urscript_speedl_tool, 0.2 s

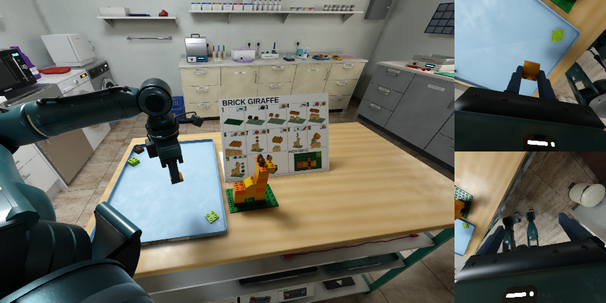R 381 168 135, 0 100 0, 84 0 -54, 110. L -142 329 347, 0 100 1, 40 1 -91, 31. Base. Camera 483, 0 59 81, 100 0 0

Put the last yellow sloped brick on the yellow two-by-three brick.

speedl(in_tool([0.000, 0.000, 0.000, 0.00, 0.00, 0.00]), a=5) # right
rq_move(0) # right
speedl(in_tool([0.209, 0.057, -0.099, 0.00, 0.01, 0.18]), a=5) # left
rq_move(252) # left
set_base([0.000, 0.000, 0.00])
